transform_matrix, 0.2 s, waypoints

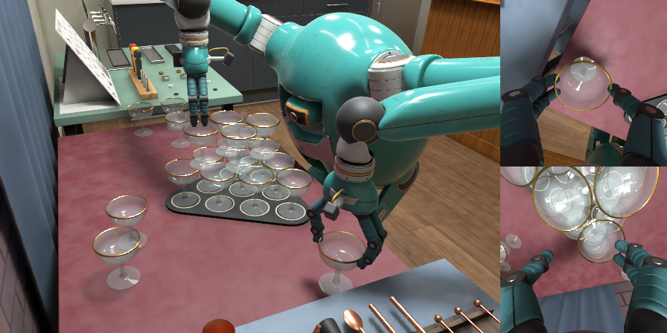R 425 -37 944, 1 1 -100, 39 92 1, 92, tips 0 -55 145, 12 53 146, -12 53 146. L 367 387 823, -1 0 -100, 33 -94 0, 71, tips 0 45 145, 12 -43 147, -12 -43 146. Base. Camera 803 760 1290, -48 -73 -49, -84 54 1
right matrix: -0.919 0.395 0.005 0.425 0.395 0.919 0.007 -0.037 -0.002 0.008 -1.000 0.944; gripper: 0.092; thumb: 0.000 -0.055 0.145; index: 0.012 0.053 0.146; middle: -0.012 0.053 0.146
left matrix: 0.944 0.330 -0.005 0.367 0.330 -0.944 -0.005 0.387 -0.007 0.003 -1.000 0.823; gripper: 0.071; thumb: 0.000 0.045 0.145; index: 0.012 -0.043 0.147; middle: -0.012 -0.043 0.146
base: 0.000 0.000 0.000

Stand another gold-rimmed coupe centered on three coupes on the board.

right matrix: -0.922 0.386 0.000 0.415 0.386 0.922 0.009 -0.073 0.004 0.008 -1.000 0.940; index: 0.012 0.053 0.147; middle: -0.012 0.053 0.147
left matrix: 0.924 0.382 -0.004 0.366 0.382 -0.924 -0.006 0.380 -0.006 0.004 -1.000 0.853; gripper: 0.056; thumb: 0.000 0.036 0.145; index: 0.012 -0.036 0.146; middle: -0.012 -0.036 0.146
